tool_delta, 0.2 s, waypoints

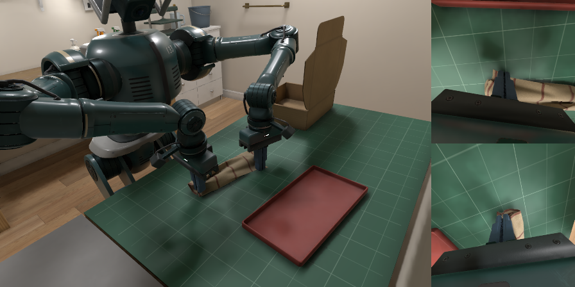R -68 437 561, 3 99 16, -69 -10 72, 3. L 99 454 664, 1 100 -1, -85 0 -52, 2. Base. Camera 468, -3 49 87, 100 6 0

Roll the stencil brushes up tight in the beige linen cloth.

R499498491495499501503 L502502483498494500498
